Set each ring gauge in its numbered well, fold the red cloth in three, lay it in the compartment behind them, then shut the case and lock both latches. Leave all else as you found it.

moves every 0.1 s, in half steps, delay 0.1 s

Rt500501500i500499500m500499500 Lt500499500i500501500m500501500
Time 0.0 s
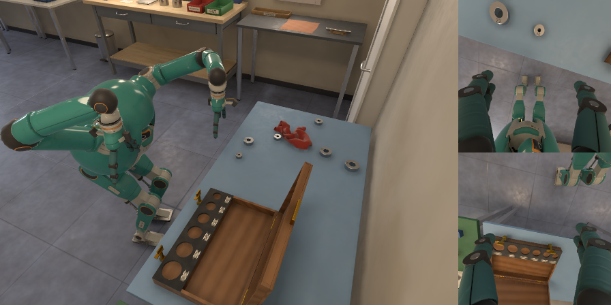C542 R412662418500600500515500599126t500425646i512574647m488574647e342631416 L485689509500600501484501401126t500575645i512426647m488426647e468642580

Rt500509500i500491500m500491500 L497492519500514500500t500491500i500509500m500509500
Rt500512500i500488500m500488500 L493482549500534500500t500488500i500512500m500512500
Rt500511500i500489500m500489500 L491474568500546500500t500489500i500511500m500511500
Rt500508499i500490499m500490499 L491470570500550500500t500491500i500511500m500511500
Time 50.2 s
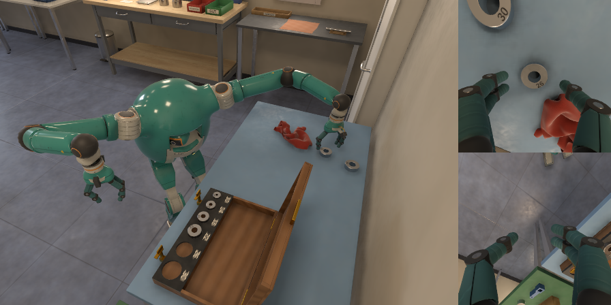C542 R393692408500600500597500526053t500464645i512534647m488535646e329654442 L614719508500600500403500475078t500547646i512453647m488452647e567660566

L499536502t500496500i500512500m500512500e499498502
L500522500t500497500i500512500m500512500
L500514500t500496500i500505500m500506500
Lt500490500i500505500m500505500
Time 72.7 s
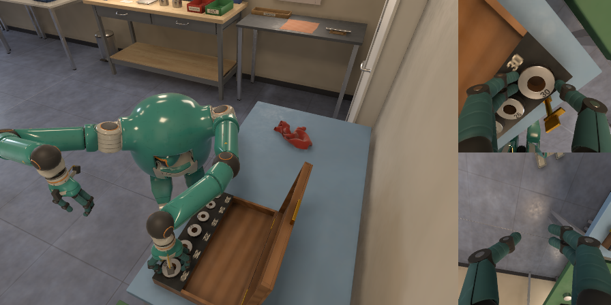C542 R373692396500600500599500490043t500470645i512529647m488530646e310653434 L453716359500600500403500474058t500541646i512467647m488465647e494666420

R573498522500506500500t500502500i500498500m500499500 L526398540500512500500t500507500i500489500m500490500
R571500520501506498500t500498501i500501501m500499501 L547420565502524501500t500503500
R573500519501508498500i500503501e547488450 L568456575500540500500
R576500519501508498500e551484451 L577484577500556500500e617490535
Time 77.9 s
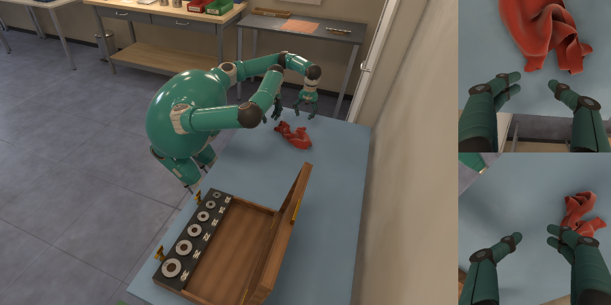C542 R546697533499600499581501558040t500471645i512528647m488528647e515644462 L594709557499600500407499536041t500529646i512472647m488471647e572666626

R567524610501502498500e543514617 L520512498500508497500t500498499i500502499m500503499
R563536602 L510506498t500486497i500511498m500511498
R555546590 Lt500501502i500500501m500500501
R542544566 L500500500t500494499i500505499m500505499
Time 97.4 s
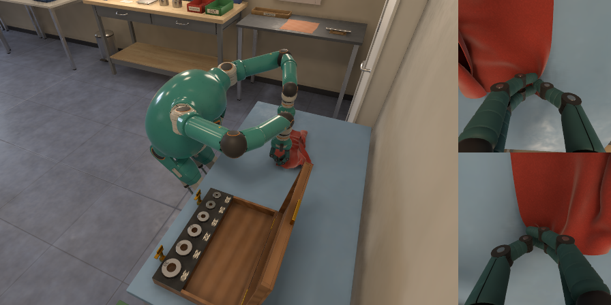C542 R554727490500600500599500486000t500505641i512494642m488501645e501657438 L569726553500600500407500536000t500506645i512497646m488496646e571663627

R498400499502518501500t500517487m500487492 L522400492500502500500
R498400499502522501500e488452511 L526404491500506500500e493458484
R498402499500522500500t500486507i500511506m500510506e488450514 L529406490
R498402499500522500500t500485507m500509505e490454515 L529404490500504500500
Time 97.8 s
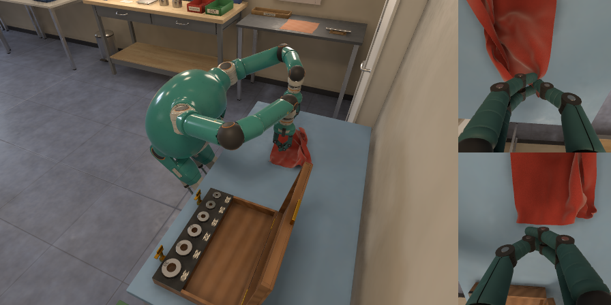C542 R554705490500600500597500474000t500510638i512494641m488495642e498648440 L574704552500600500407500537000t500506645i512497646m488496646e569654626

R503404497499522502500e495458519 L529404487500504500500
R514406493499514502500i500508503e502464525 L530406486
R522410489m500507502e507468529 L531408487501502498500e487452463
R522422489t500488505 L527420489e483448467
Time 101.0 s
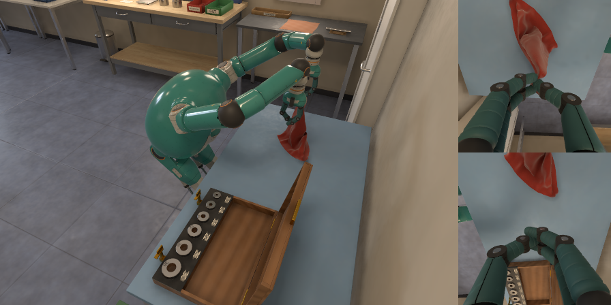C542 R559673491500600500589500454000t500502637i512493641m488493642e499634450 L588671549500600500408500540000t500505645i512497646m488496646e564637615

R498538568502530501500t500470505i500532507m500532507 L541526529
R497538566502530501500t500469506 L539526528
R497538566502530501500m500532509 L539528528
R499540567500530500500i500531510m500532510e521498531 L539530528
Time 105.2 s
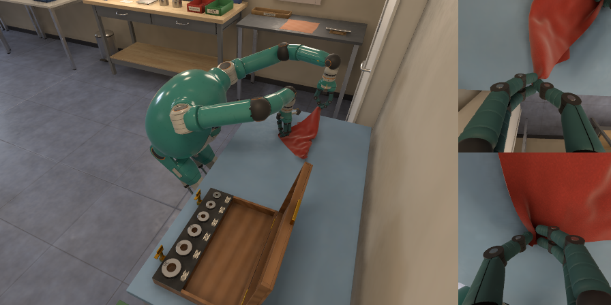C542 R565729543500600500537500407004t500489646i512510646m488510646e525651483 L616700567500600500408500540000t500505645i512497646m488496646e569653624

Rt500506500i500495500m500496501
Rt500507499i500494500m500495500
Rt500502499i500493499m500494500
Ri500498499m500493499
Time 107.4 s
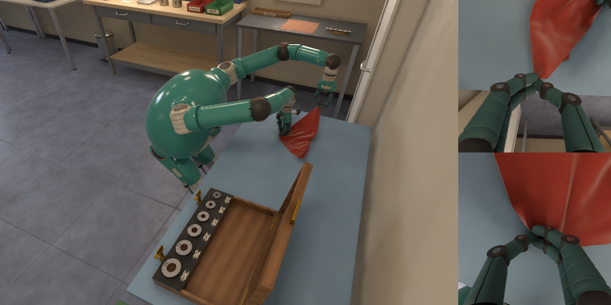C542 R565729543500600500537500407000t500492646i512505646m488503645e525651483 L616700567500600500408500540000t500505645i512497646m488496646e569653624

R496482483500490500500 L492486504
R495464475500484500500 L485476503e492484509
R491450467500482500500 L477472502e491480511
R488440459500478500500 L469466500
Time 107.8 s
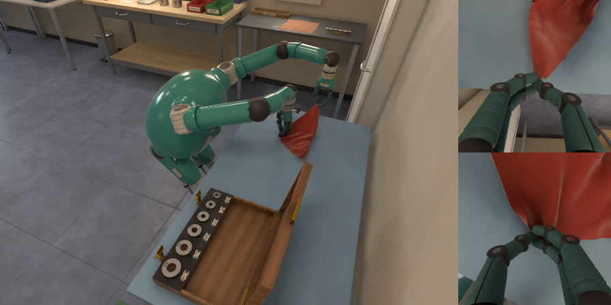C542 R564723539500600500545500411000t500492646i512505646m488502645e524650480 L614696568500600500408500540000t500505645i512497646m488496646e568652625

R490434450500474500500 L464464496
R491428443500472500500 L464462493
R492424438500472500500 L462462489
R493424437499472502500e463470456 L460462485
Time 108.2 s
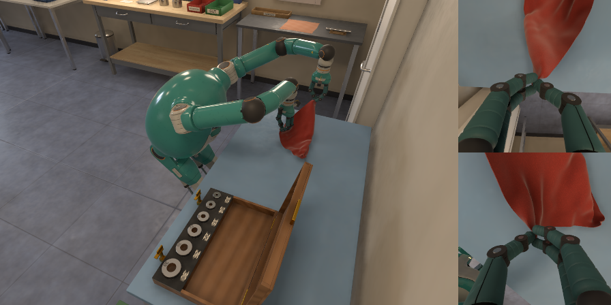C542 R562711530500600500559500419000t500492646i512505646m488502645e518643469 L607689567500600500408500540000t500505645i512497646m488496646e567648627

R496424436497470500500e464472462 L460464482
R500422435498470499500e464474465 L461464478
R501422433500472500500 L462464474
R504424433500472500500 L466464472
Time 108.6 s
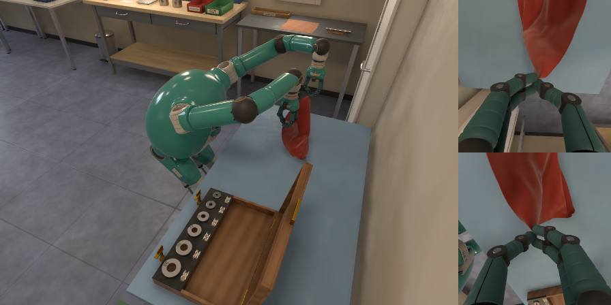C542 R561694516501600500575500434000t500492646i512505646m488501645e510638461 L599681563500600500408500540000t500505645i512497646m488496646e565644626

R506430437499474502500 L467466470
R505434441499476502500 L470468470
R507440448498478499500 L473470473
R508452465498482499500 L482476485
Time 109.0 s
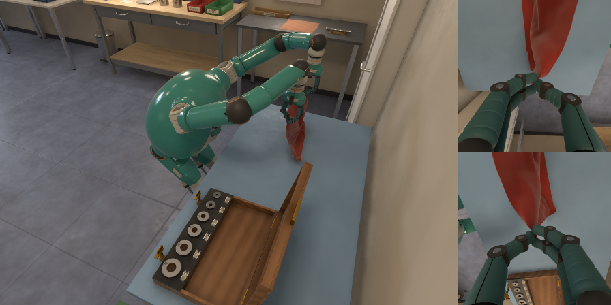C542 R562676500500600500588500452000t500492646i512505646m488501645e505635456 L591673556500600500408500540000t500505645i512497646m488496646e565640622

R510466485500486500500 L491484498
R507482498500492500500 L497492503
hold
R500500500
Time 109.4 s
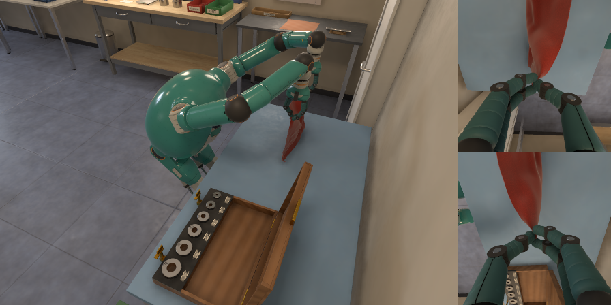C542 R564670497500600501592500460000t500493646i512505646m488501645e504633457 L589670555500600500408500540000t500505645i512497646m488496646e564639620

hold
hold
L500500500
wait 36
R500500497 L502500501
R498500496 L502500504
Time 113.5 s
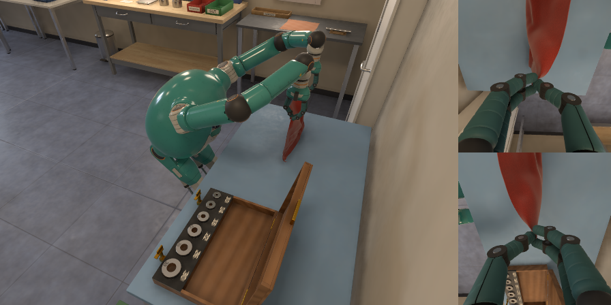C542 R564670497500600500592500460000t500493646i512505646m488501645e504633457 L589670555500600500408500540000t500505645i512497646m488496646e564639620

R498500493 L503500505
R498500493 L504500508e495492506
R496500492 L504500508e495492506
R496500492 L504498508e499500504
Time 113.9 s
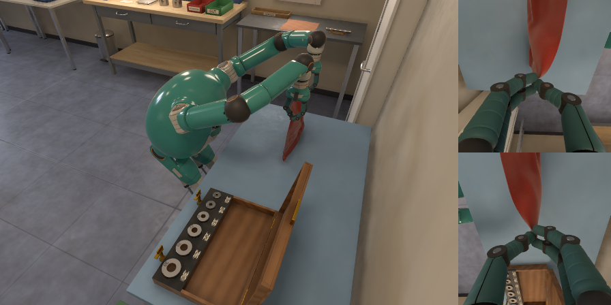C542 R563670496500600500592500460000t500493646i512505646m488501645e504633456 L589670556500600500408500540000t500505645i512497646m488496646e564638621

R496500492e494492498 L504500508
R498500493 L504500508
R497498495 L502500507
R496500492 L502500507
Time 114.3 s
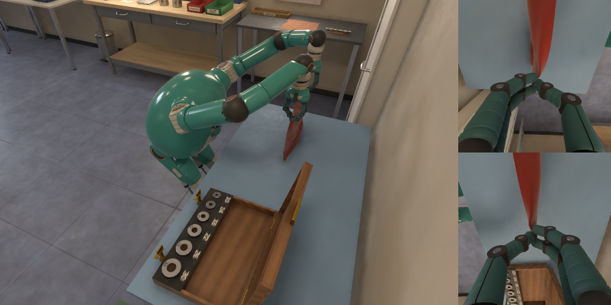C542 R563670494500600500592500460000t500493646i512505646m488501645e503632455 L590670558500600500408500540000t500505645i512497646m488496646e564638622

R498500493 L503500505
hold
R500500500 L500500500
hold
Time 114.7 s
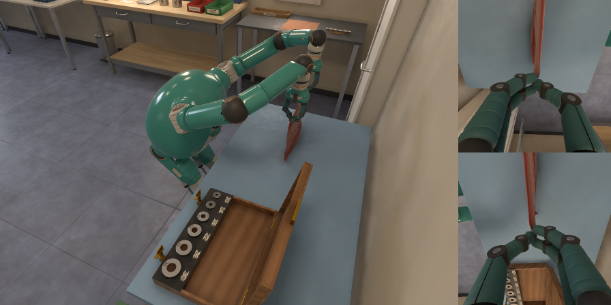C542 R562670493500600501592500460000t500493646i512505646m488501645e502633454 L591670559500600500408500540000t500505645i512497646m488496646e564638623

hold
hold
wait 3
R484520507 L486518507
R469538513 L471538513
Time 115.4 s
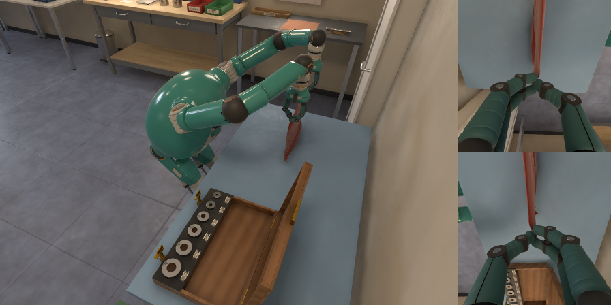C542 R562670493500600500591500460000t500493646i512505646m488501645e502633454 L590670559500600500408500540000t500505645i512497646m488496646e564638623

R464544515 L465544517
R463544516499500502500 L465544517
R463544516 L465544517
R464544515 L463544516
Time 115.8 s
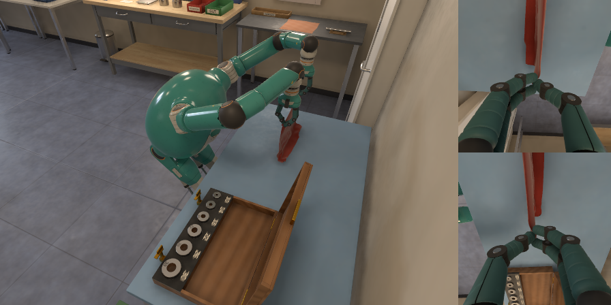C542 R555679496500600500592500460000t500493646i512505646m488501645e499635449 L584679562500600500408500540000t500505645i512497646m488496646e563642630

R464544515500500500500 L463544516
R464544515e487506484 L466544516
R464544515 L466544516
R466540513 L466540516e491506524
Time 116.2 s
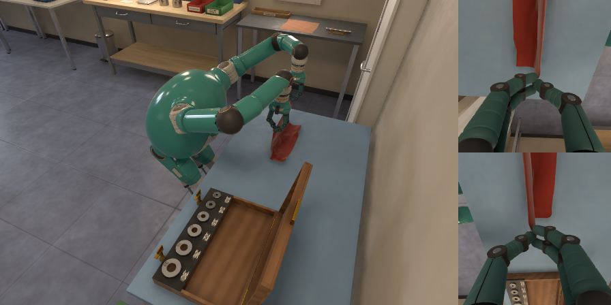C542 R547689500500600499592500460000t500493646i512505646m488501645e497637445 L576688565500600500408500540000t500505645i512497646m488496646e562645637

R478524508 L478524511
R493508502
L502502501
hold
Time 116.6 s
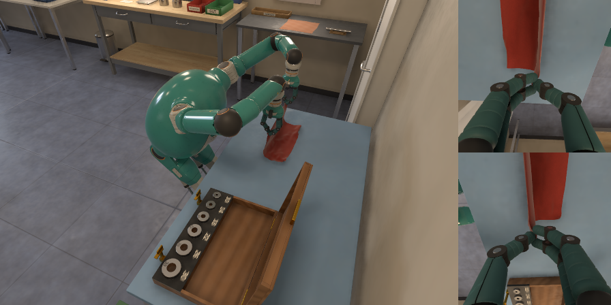C542 R542694502500600500592500460000t500493646i512505646m488501645e496639443 L571694567500600500408500540000t500505645i512497646m488496646e561646640

hold
hold
hold
R520512491 L522512489
R542524481 L545524480
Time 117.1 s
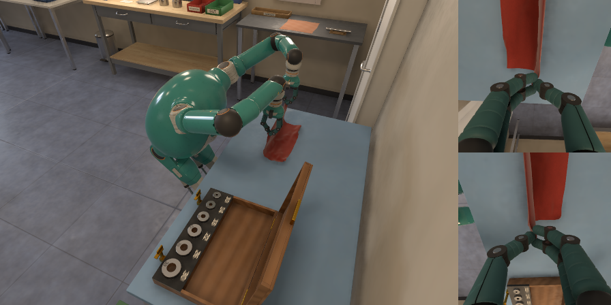C542 R543694502500600500592500460000t500493646i512505646m488501645e496639443 L572694567500600500408500540000t500505645i512497646m488496646e561646640

R559536473 L560536475
R566542471 L564540473
R567546470e527526512 L566546471e522516461
R565550468 L567550470e520518460
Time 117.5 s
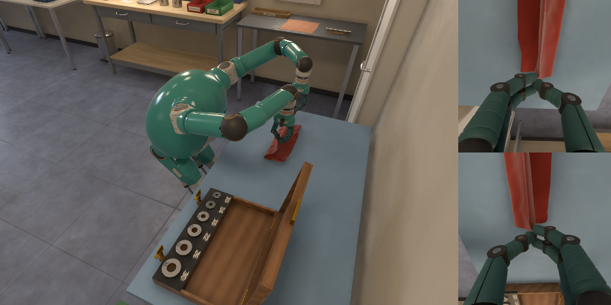C542 R556703496499600500592501460000t500493646i512505646m488501645e501644444 L584702562499600500408499540000t500505645i512497646m488496646e565650634

R563550472 L563550472e520522460
R557550475 L557550475e518524463
R549544478 L551546480
R535538483 L538540485
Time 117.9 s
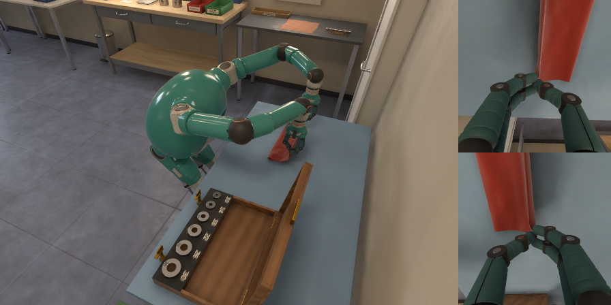C542 R568713490499600500592501460000t500493646i512505646m488501645e507650447 L598713556499600500408499540000t500505645i512497646m488496646e569654625

R503528497 L504528498
R467522514 L470520514
R444518524 L450518523
R436520527 L441520527
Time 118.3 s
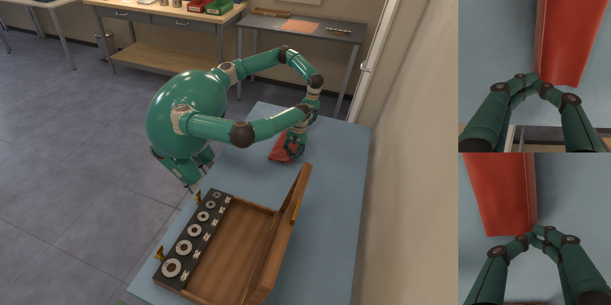C542 R568719490499600500592501460000t500493646i512505646m488501645e508654447 L598718556500600500409500540000t500505645i512497646m488496646e570657625

R436522527e480494481 L440522528
R439522527e483492486 L441522527
R444518524 L448518525
R453516518 L458516519
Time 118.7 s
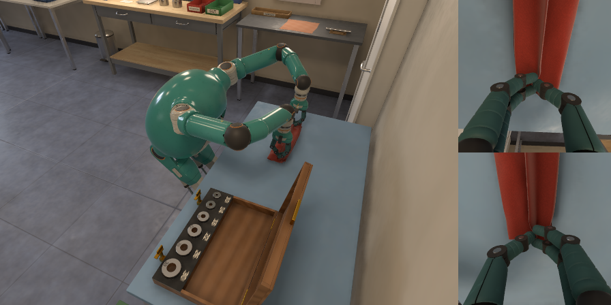C542 R553724497500600500592500460000t500493646i512505646m488501645e504653443 L584724562500600500409500540000t500505645i512497646m488496646e568658633

R473508511 L475508511
hold
L499500502
hold
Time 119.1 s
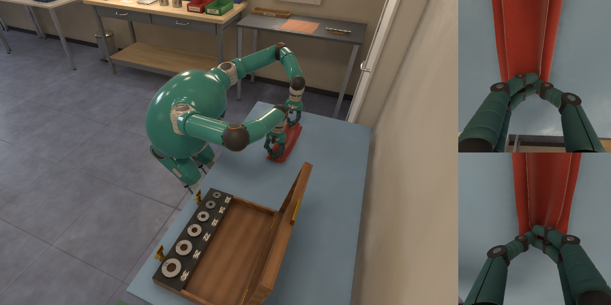C542 R548726499500600500592500460000t500493646i512505646m488501645e503653441 L579725564500600500408500540000t500505645i512497646m488496646e566658636

Rt500525485i500480490m500485492 Lt500470479i500524486m500523487
R499498502t500514491i500491495m500496497 L499498502t500482488i500512492m500511493
R496496502t500491498i500512499m500516501 L497496503t500507498i500489499m500489499
Rt500475500i500524500m500529502 L497494503t500526501i500472501m500475501
R497496500t500472501i500528501m500532502 Lt500531501i500472501m500471501
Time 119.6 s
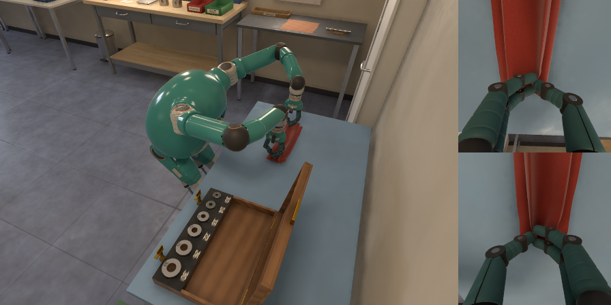C542 R548725499500600500592500460000t500491644i512508645m488507645e502653442 L579725564500600500408500540000t500507643i512493645m488493645e566658637

R499494502t500478501m500523501 L497494500i500475501m500476501
R499490502t500491500i500511500m500510500 L497492500t500511500i500489500m500488500
R499486502i500504500 L497486500t500502500i500496500m500496500
R500478500500498500500i500501500 L500478500500498500500e497486497
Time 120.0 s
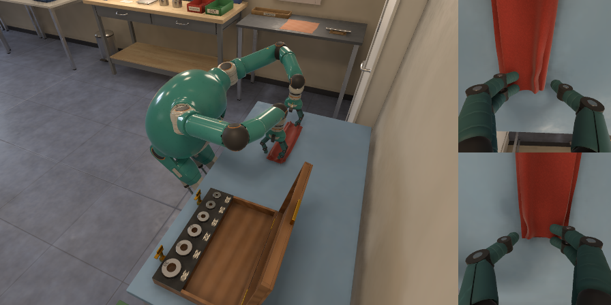C542 R547723499500600500592500460051t500465646i512533647m488533647e502653441 L579723564500600500408500540052t500535645i512467646m488467646e566658637

R503460500500488500500 L501460498500486500500e494476498
R506446499500472500500 L503446497500470500500
R508460496498442499500 L507460495502444501500
R512484495498416499500e505502504 L509484495502418501500
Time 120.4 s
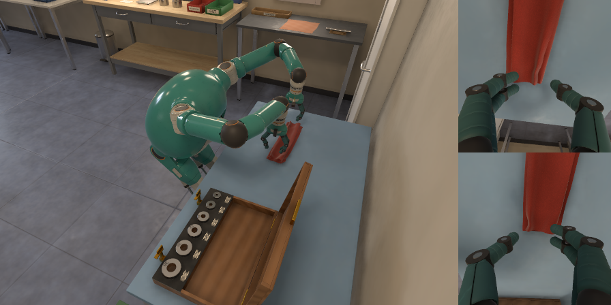C542 R548714499500600500597500475051t500465646i512533647m488533647e501649442 L579714564500600500403500524051t500535645i512467646m488467646e565654637

R514498496500406500500e506508502 L509496495500406500500
R514496496500404500500e507512501 L509498495500404500500
R514496496498404499500e506512499 L508496494500404500500
R514498496498404499500e507514501 L508496494500404500500
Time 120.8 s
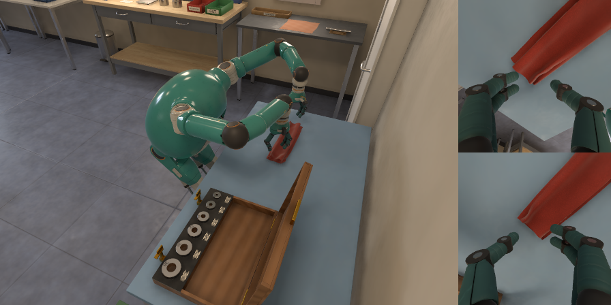C542 R551713498500600500593500536051t500465646i512533647m488533647e502651442 L581713563500600500406500465051t500535645i512467646m488467646e565652635

R514498496500404500500e507514501 L508498496500404500500
R514496496500410500500e506508502 L508496494500410500500
R507498498498444499500e504508501 L504498495500444500500
R501500498500480500500 L501500498500480500500
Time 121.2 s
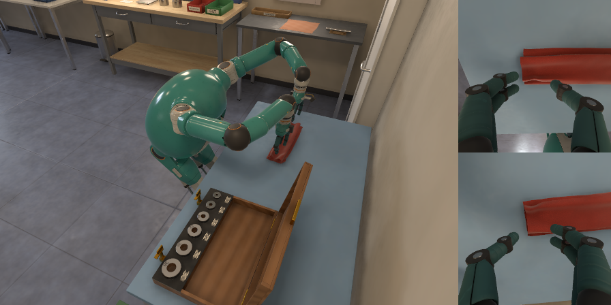C542 R554713497500600499543501590051t500465646i512533647m488533647e504653442 L583712561500600500457500410051t500535645i512467646m488467646e565650634

hold
hold
R495536503507500495500 L508536506492500504500
R489570507514500493500 L514570512486500507500
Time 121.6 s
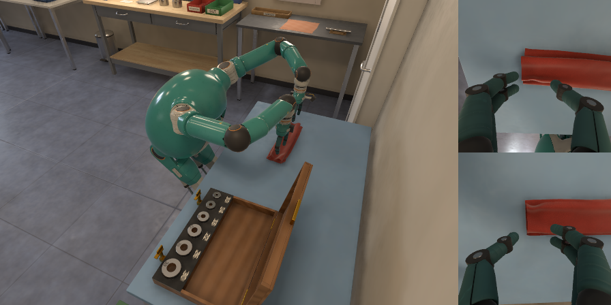C542 R554713497500600500540500592051t500465646i512533647m488533647e504654442 L583713561500600499460499408051t500535645i512467646m488467646e565650633

R491570505511500496500 L512570510489500504500
R496548502e496518492 L506550502
R497532500501500498500 L500532500
R497522500 L498522499
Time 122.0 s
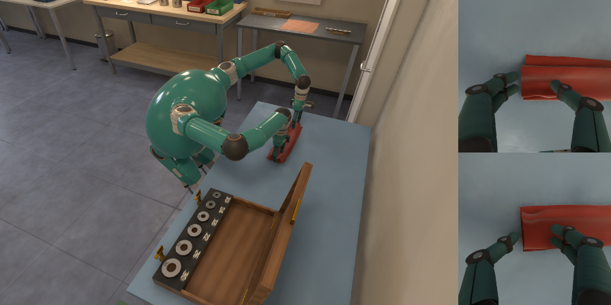C542 R552726498503600506539493592051t500465646i512533647m488533647e502661438 L585726563497600493460493409051t500535645i512467646m488467646e565656638

R500512500 L500512500
hold
hold
R502504501t500505500i500495500m500495500 L498504499t500495500i500505500m500504500
R503506505 L498506496
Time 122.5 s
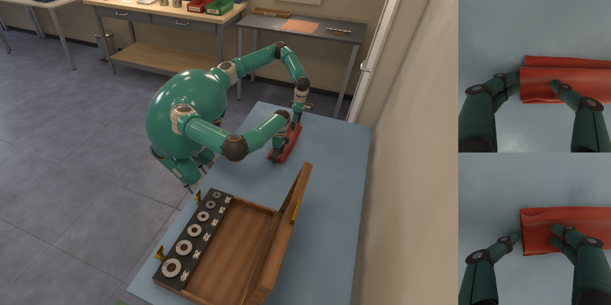C542 R552728499503600506539493592051t500465645i512533647m488533647e502662438 L585728563498600493460493409051t500534645i512467646m488467646e566657637

R505506507i500495500m500495500 L498506493t500495500
R505506507t500505500i500495500m500495500 L498506493t500495500i500505500m500504500
R503506505t500505500i500495500m500495500 L498506493t500495500m500504501
R502506507i500495500m500495500 L496506492t500495500i500504501
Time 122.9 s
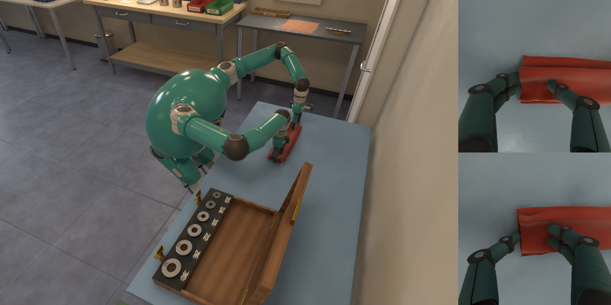C542 R553728499503600506540493592043t500468645i512528647m488528647e503663439 L584728562498600493460493408042t500529646i512471646m488469646e566657636

R504506508t500505500i500495500m500495500 L496506492t500495500i500504501m500504501
R504506508t500505500i500495500m500495500 L495506493t500495500i500505500m500504500
R504506508t500505500i500495500m500495500 L495506493t500495500i500506500m500505500
R504506508t500505500i500495500m500495500 L496506492t500495500i500506500m500505500
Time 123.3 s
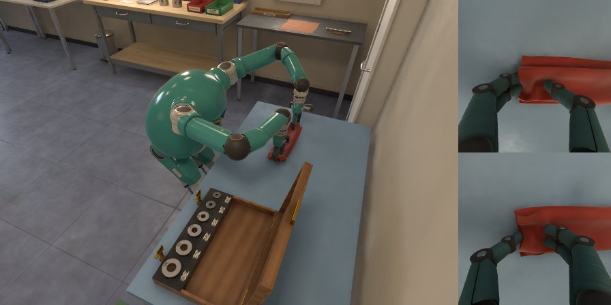C542 R553728501503600506540493592032t500473645i512522647m488522647e504663440 L584728561498600494460493409031t500522646i512476647m488472646e567657635

R504506508t500505500i500495500m500495500 L498506493t500495500i500505500
R504506508t500505500i500495500m500495500 L498506493499500502500t500495500i500505500m500504500
R504506508t500505500i500495500m500495500 L498506493t500495500i500505500m500504501
R504506508t500505500i500495500m500495500 L495506493t500495500i500505500
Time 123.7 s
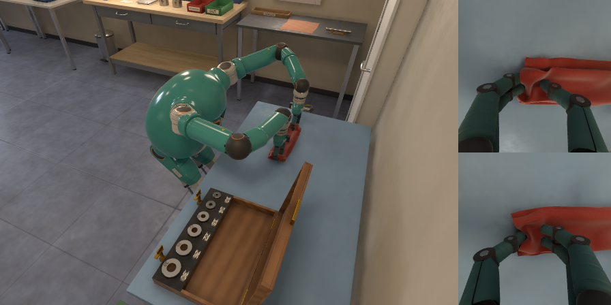C542 R554729502503600506540493592023t500477645i512516647m488517647e505663441 L583728559498600493460493409021t500517646i512481647m488476646e567657634

R504506508t500505500i500495500m500495500 L495506493t500495500i500505500m500504501
Rt500505500i500495500m500495500 L496506492t500495500i500505500m500504500
R503506505t500505500i500495500m500495500 L496506492t500495500i500505500m500505500
R503506505t500505500i500495500m500495500 L496506492t500495500i500505500e501494493
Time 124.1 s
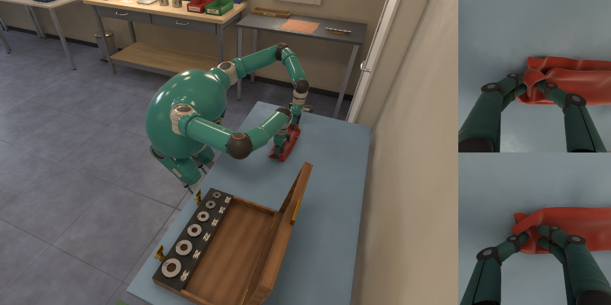C542 R554729503503600506539493592013t500481645i512511647m488511647e506663442 L583728558498600493460493409011t500511646i512486647m488480646e568657633

R503506505t500505500i500495500m500494500 Lt500495500i500505500m500504501
Rt500505500i500495500m500494500 Lt500495500i500505500m500504501
Rt500505500i500495500m500494500 Lt500494500i500506500
Rt500505500i500495500m500494500 Lt500498499i500506499m500505500
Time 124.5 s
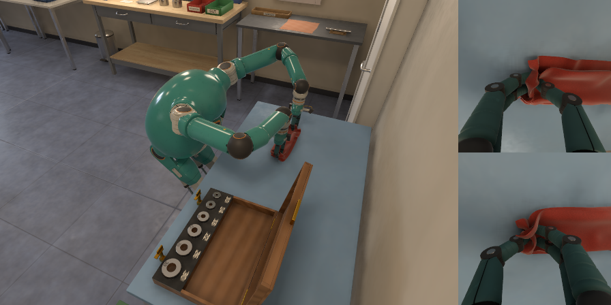C542 R555729504503600507539493592004t500485646i512506647m488506647e506663442 L582728557498600493460493409004t500508646i512490647m488483647e568656632

Rt500506499i500494499m500494499 Li500505499m500506500
Rt500506497i500495498m500494497 Li500503499
Rt500517492i500488494m500486493 Li500502499m500506500
Rt500525487i500481490m500480489 Lm500506499
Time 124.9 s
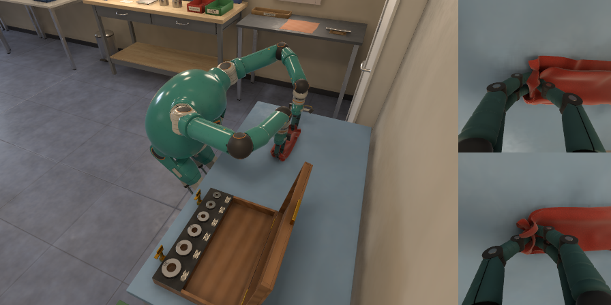C542 R555728505504600507539492592002t500486646i512504647m488504648e506663442 L582728557498600493460492409003t500509647i512491648m488486647e568656632

Rt500528485i500479489m500478488 Lm500507499
Lt500497499
Ri500481490 Li500503499m500502499
Rt500524487 Lt500484492i500513495m500511495
Lt500472484i500522489m500520490
Lt500466477i500527485m500526486
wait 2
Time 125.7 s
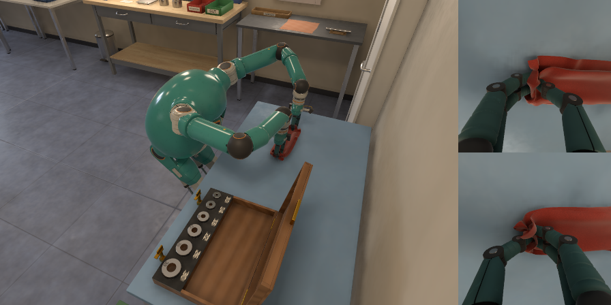C542 R555728505504600507539492592000t500489645i512502646m488503647e506663442 L582728557498600493460492409001t500508646i512491647m488489647e568656632

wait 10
R498468493 L498468496
R500430484497500503500 L499432489503500500500
R503412471495498503500i500482490e486450501 L495414475507498498500
R502416460491498505500 L491418464510498498500
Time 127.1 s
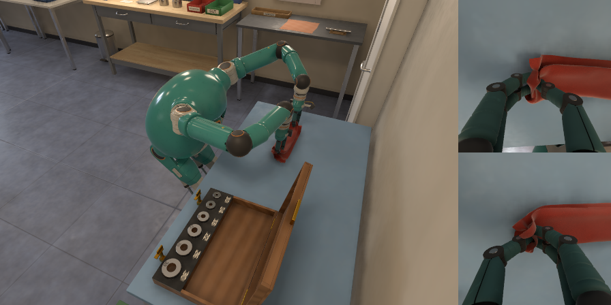C542 R555719502503600506539494592000t500489645i512502646m488502647e505660442 L582719555498600494461494408001t500508646i512491647m488489646e567654632

R504422449492498504500 L490422453508498496500
R503426443493498502500 L490426450508498496500
R503430440 L489428447e496460439
R503436443 L490436450
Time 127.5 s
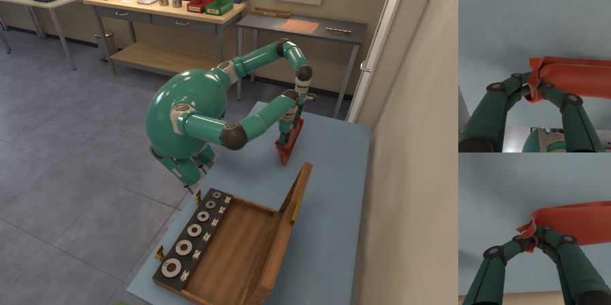C542 R556704492500600500538499592000t500489645i512502646m488502647e501651441 L580704547500600499462500408001t500508646i512491647m488489646e568646620

R502460463 L494460469
L499488489
hold
hold
